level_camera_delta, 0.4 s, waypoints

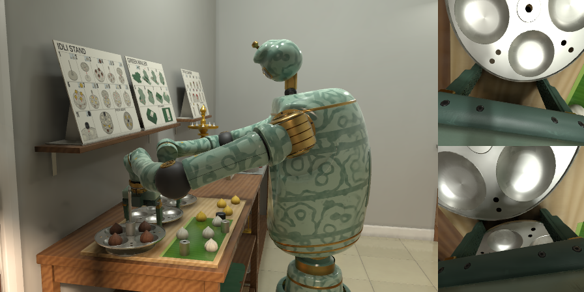R -202 418 1369, -4 99 -15, 98 1 -20, 96. L -242 418 1183, 3 99 15, 98 0 -21, 95. Base. Camera 448, 0 14 99, 100 -1 0

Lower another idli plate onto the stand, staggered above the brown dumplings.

R505354462498491501499 L521354471501492500499 B500500500
